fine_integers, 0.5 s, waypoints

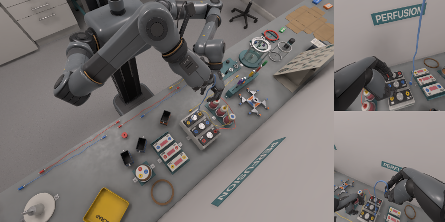R 584 -19 1373, -1 42 -91, 100 -1 -2, 0, tips 18 42 123, 25 62 126, 6 35 115, -14 43 56. L 577 125 1101, -2 -43 -90, -99 -8 6, 29, tips 17 -25 123, 26 -70 124, 6 -70 124, -13 -40 66. Base. Camera 723 -299 1780, -27 29 -92, 63 77 6
58446,-1886,137306,-19840,-19657,-4176,0,1760,4213,12286,2480,6192,12650,560,3483,11466,-1359,4312,5617,57694,12487,110122,20505,-18653,3970,2904,1694,-2457,12336,2563,-7005,12443,560,-7017,12427,-1308,-3986,6639,0,0,0

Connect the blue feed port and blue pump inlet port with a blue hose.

58422,-1901,137319,-19837,-19657,-4184,0,2584,8295,9755,2179,2081,10248,560,3154,11210,-1348,4316,5608,56539,12109,99606,20506,-20079,3382,3217,1636,-2224,12329,2556,-7117,12406,560,-7097,12437,-1315,-3967,6641,1,0,-1
